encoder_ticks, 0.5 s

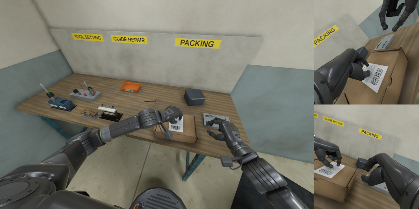R joints 1 47 -21 140 1 -43 62, 418 -153 139, 56 42 -71, 78 1 62, 16, tips 16 31 124, 24 62 126, 6 62 125, -10 41 66, -22 39 59. L joints 41 32 -55 118 24 -53 30, 465 -3 90, 33 -27 -90, -68 59 -43, 4, tips 10 -33 124, 15 -61 125, 6 -44 75, -10 -40 66, -21 -39 60. Torso joints 315. Base. Head 14 42. Camera 83 19 562, 70 18 -69, 24 -97 -1
2057,2586,1811,3639,2063,1561,2754,16,16,31,124,24,62,126,6,62,125,-10,41,66,-22,39,59,2511,2409,1425,3391,2325,1440,2390,4,10,-33,124,15,-61,125,6,-44,75,-10,-40,66,-21,-39,60,315,0,0,2048,2206,2527

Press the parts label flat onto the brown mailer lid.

2063,2770,1900,3597,2243,1625,2773,16,16,30,125,24,62,126,6,62,125,-10,40,65,-21,39,59,2474,2420,1414,3462,2275,1401,2429,16,18,-21,126,16,-62,126,6,-44,75,-10,-40,67,-21,-39,60,314,0,0,2048,2207,2527
